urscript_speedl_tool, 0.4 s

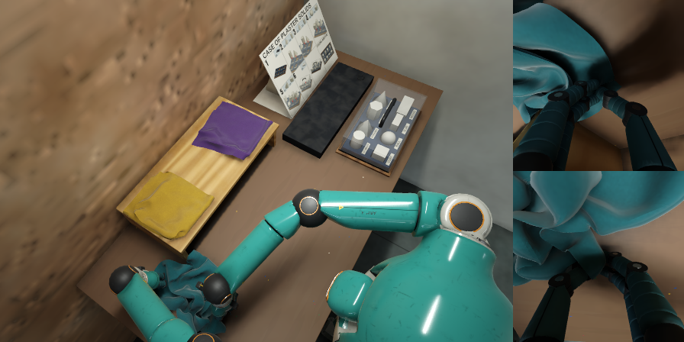R -129 1102 181, -1 100 -2, 44 2 90, 0, tips 0 -6 147, 12 6 148, -12 5 148. L -354 1101 253, 3 98 19, -98 7 -21, 0, tips 0 5 147, 12 -7 148, -12 -4 148. Base. Camera 1121, -3 86 51, 100 4 0

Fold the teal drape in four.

speedl(in_tool([-0.001, 0.000, -0.003, 0.00, 0.00, 0.00]), a=5) # right
rq_move(255) # right
set_thumb([0.000, 0.061, -0.041]) # right
set_index([0.000, -0.049, -0.028]) # right
set_middle([0.000, -0.048, -0.027]) # right
speedl(in_tool([0.000, 0.000, -0.003, 0.00, 0.00, 0.00]), a=5) # left
rq_move(255) # left
set_thumb([0.000, -0.060, -0.041]) # left
set_index([0.000, 0.043, -0.025]) # left
set_middle([0.000, 0.049, -0.029]) # left
set_base([0.000, 0.000, 0.000])
